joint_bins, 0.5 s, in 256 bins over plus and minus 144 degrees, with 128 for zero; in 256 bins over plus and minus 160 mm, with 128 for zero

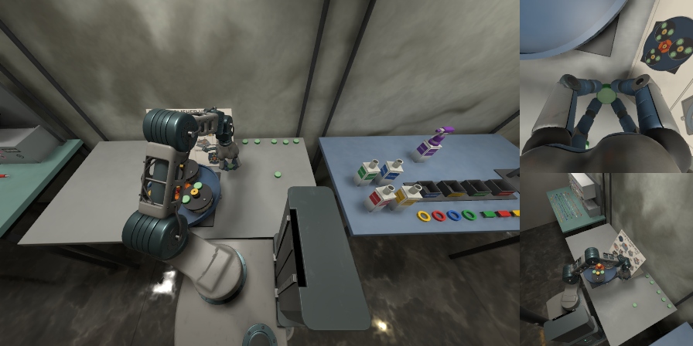R joints 26 79 40 89 0 51 17, 95 -500 57, 1 0 -100, -52 -85 0, 30, tips 0 -23 157, 24 0 157, 0 26 157, -25 0 157. Torso joints 579. Base. Head -90 52. Camera -60 88 744, 0 -62 -79, -100 0 0

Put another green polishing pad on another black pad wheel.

122 128 119 133 128 133 116 24 128 128 128 128 128 128 128 128 128 128 128 128 128 128 128 128 128 128
